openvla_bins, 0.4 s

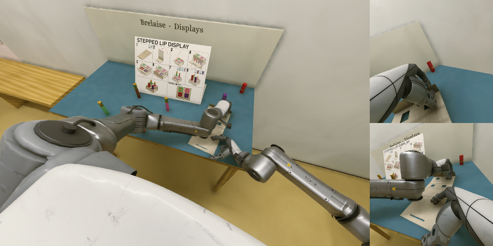R 136 126 685, -73 26 63, 26 -74 62, 90, tips 11 6 134, 26 112 135, 14 111 134, -11 35 73. L 251 -59 824, 38 27 88, -41 91 -10, 0, tips 20 -49 121, 19 -69 123, 7 -49 67, -11 -47 60. Base. Camera 648, 0 -59 -81

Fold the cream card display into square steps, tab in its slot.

128 128 128 128 128 128 223 128 128 128 128 128 128 128 128 128 128 128 128 128 129 128 124 126 129 20 127 135 129 126 124 128 128 129 136 128 130 135 128 128 128
